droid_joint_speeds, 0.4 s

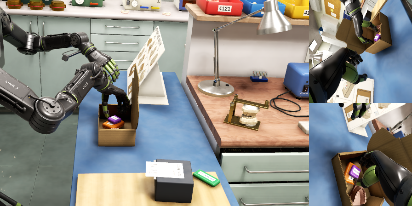R joints 58 18 -69 93 37 -69 25, 524 26 69, 10 -10 -99, 75 66 1, 51, tips 15 14 124, 21 80 125, 4 80 125, -13 80 122, -28 82 109. L joints 21 53 -22 115 66 -48 -39, 506 218 127, 52 -3 -86, -39 88 -27, 42, tips 15 -18 124, 21 -75 125, 4 -75 125, -13 -76 121, -28 -78 109. Torso joints 438. Base. Camera 457 -1359 778, 15 89 -43, 99 -13 8

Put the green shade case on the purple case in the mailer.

[0.15, 0.01, 0.05, 0.11, 0.14, -0.17, 0.04, 0.47, 0.000, 0.000, 0.000, 0.000, 0.000, 0.000, 0.000, 0.000, 0.000, 0.000, 0.000, 0.000, 0.000, 0.000, 0.000, 0.00, 0.00, 0.00, 0.00, 0.00, 0.00, 0.00, 0.56, 0.000, 0.000, 0.000, 0.000, 0.000, 0.000, 0.000, 0.000, 0.000, 0.000, 0.000, 0.000, 0.000, 0.000, 0.000, 0.001, 0.000, 0.000, 0.000]
